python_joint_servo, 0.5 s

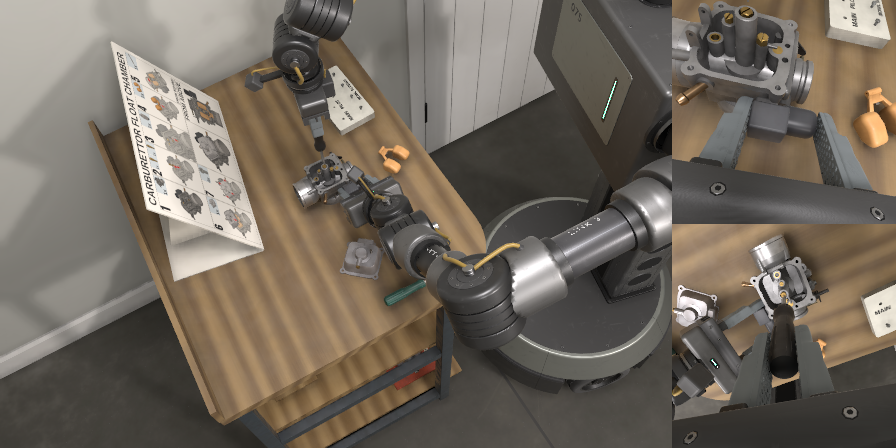R joints 123 9 -124 86 -65 35 -16, 573 -127 1012, 0 0 -100, 2 -100 0, 19. L joints 88 15 -124 98 0 -7 -92, 525 -86 834, 17 -80 -57, -98 -21 0, 50. Torso joints 672. Base. Camera 623 654 1989, -3 -50 -86, -96 26 -12
right.servo_j([2.149, 0.158, -2.164, 1.496, -1.126, 0.602, -0.287])
right.gripper.move(0.019)
left.servo_j([1.543, 0.259, -2.170, 1.716, -0.004, -0.122, -1.614])
left.gripper.move(0.050)
torso.move(0.672)
base.move(0.000, 0.000, 0.000)

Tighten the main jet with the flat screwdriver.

right.servo_j([2.206, 0.132, -2.262, 1.513, -1.014, 0.657, -1.341])
right.gripper.move(0.000)
left.servo_j([1.545, 0.258, -2.170, 1.715, -0.007, -0.124, -1.611])
left.gripper.move(0.040)
torso.move(0.671)
